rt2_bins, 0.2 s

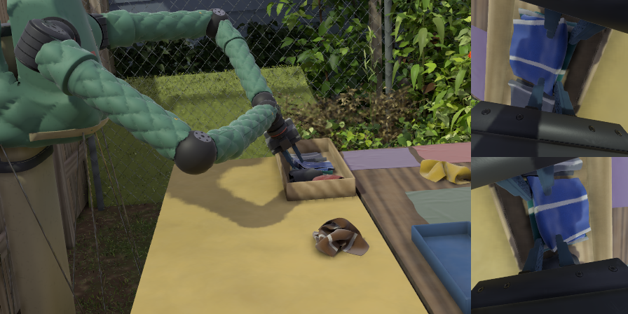R 791 82 56, 42 18 -89, 90 7 44, 24. L 785 169 56, 44 -12 -89, -90 -8 -43, 20. Base. Camera 717 -2038 679, -6 96 -27, 100 4 -8

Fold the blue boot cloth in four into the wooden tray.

0 124 129 136 128 128 128 199 124 128 136 128 128 128 209 128 128 128
